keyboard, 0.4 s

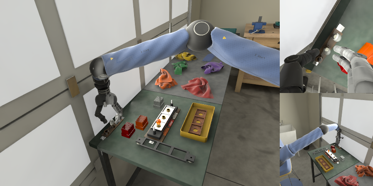R -213 607 756, 1 100 1, 100 -1 3, 43, tips 0 -33 177, 15 32 178, -15 32 178. Base. Camera 1465, -4 51 86, 100 9 0

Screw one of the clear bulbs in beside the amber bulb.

> f6 s1
